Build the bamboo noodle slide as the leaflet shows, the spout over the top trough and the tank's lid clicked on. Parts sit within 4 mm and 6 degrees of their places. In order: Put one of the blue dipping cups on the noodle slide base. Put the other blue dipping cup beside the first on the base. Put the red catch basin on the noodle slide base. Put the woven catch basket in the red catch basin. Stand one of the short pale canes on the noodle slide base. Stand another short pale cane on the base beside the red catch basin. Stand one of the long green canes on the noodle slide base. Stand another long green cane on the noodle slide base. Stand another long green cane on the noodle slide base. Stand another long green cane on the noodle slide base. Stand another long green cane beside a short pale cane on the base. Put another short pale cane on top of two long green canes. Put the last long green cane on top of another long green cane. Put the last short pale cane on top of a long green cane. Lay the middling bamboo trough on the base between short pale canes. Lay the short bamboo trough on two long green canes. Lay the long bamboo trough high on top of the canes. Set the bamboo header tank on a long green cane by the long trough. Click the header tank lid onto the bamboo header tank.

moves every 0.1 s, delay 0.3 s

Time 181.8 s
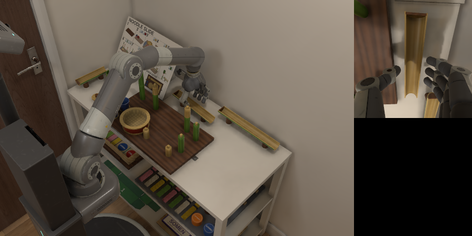C546 R517826595503600502574496567062t500456676i530541678m500542678r470541678e449720529

hold
hold
hold
Rt500508500i500492500m500492500r500492500
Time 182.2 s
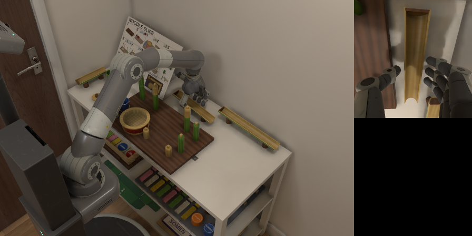C546 R516830595503600502574496567062t500456676i530541678m500542678r470541678e449722530

Rt500512500i500488500m500488500r500489500
Rt500504500i500499500m500498500r500498500
Rt500507499i500497500m500497500r500497500
Rt500514497i500494499m500494499r500494499
Rt500522493i500487497m500487497r500487497
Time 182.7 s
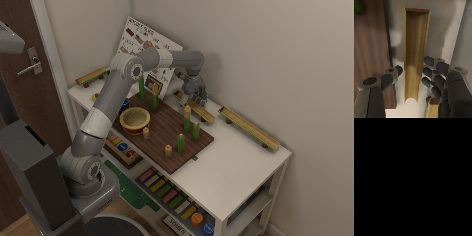C546 R517830595503600502574496567047t500463676i530533678m500534678r470534678e449722530

Rt500521493i500488497m500488497r500488497
Ri500488497m500488497r500488497
R500497500t500518495
R500493500t500517495i500489498m500489498r500489498
